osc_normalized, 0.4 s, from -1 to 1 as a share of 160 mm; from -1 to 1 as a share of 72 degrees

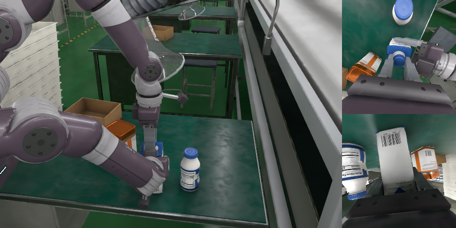R 424 332 96, -15 87 -47, -99 -17 0, 67. L 423 328 169, -1 0 -100, 10 -100 0, 31. Camera 591 -374 653, -14 87 -48, 99 15 0

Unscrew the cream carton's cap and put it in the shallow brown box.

[0.000, 0.000, 0.000, 0.000, 0.000, 0.000, -0.34, 0.000, 0.001, 0.055, 0.000, 0.000, 0.000, 0.43]
